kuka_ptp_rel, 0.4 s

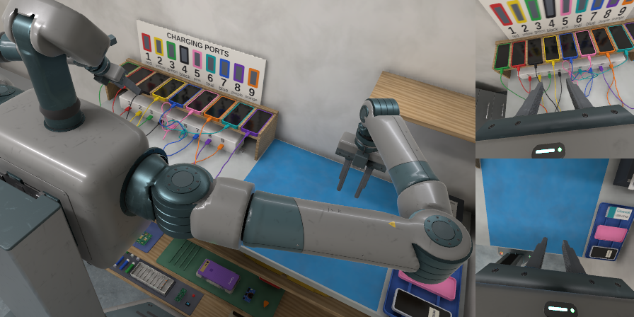R joints 91 77 -86 111 92 -95 34, 499 -492 1098, 0 0 -100, -1 -100 0, 39. L joints 78 71 -79 139 52 -79 71, 557 333 1103, 61 0 -79, 0 -100 0, 60. Torso joints 808. Base. Camera -280 -501 1839, 66 31 -68, 47 -88 6

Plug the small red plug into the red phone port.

END
